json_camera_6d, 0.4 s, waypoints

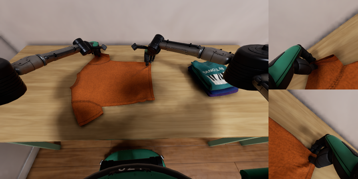R 85 -182 683, -1 59 80, 0 -80 59, 10, tips 15 35 124, 21 60 126, 4 60 126, -13 58 122, -28 61 109. L -252 -250 711, -2 31 95, 4 95 -31, 0, tips 15 -41 125, 22 -52 126, 5 -50 125, -13 -47 121, -27 -49 109. Base. Camera 461, 1 -59 -81
{"right": {"position": [0.085, -0.182, 0.683], "rotation": [-1.000, -0.004, -0.013, -0.005, -0.805, 0.594], "gripper": 0.010, "thumb": [0.015, 0.035, 0.124], "index": [0.021, 0.060, 0.126], "middle": [0.004, 0.060, 0.126], "ring": [-0.013, 0.058, 0.122], "little": [-0.028, 0.061, 0.109]}, "left": {"position": [-0.252, -0.250, 0.711], "rotation": [0.999, -0.031, 0.028, 0.038, 0.951, -0.306], "gripper": 0.000, "thumb": [0.015, -0.041, 0.125], "index": [0.022, -0.052, 0.126], "middle": [0.005, -0.050, 0.125], "ring": [-0.013, -0.047, 0.121], "little": [-0.027, -0.049, 0.109]}, "base": [0.000, 0.000, 0.000]}

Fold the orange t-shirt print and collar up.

{"right": {"position": [0.085, -0.178, 0.684], "rotation": [-1.000, -0.003, -0.012, -0.005, -0.804, 0.595], "gripper": 0.000, "thumb": [0.015, 0.041, 0.124], "index": [0.021, 0.050, 0.125], "middle": [0.004, 0.050, 0.125], "ring": [-0.013, 0.048, 0.122], "little": [-0.028, 0.052, 0.109]}, "left": {"position": [-0.252, -0.250, 0.711], "rotation": [0.999, -0.030, 0.028, 0.038, 0.951, -0.306], "gripper": 0.001, "thumb": [0.022, -0.086, 0.097], "index": [0.018, -0.023, 0.111], "middle": [0.005, -0.037, 0.118], "ring": [-0.013, -0.047, 0.121], "little": [-0.027, -0.049, 0.109]}, "base": [0.000, 0.000, 0.000]}
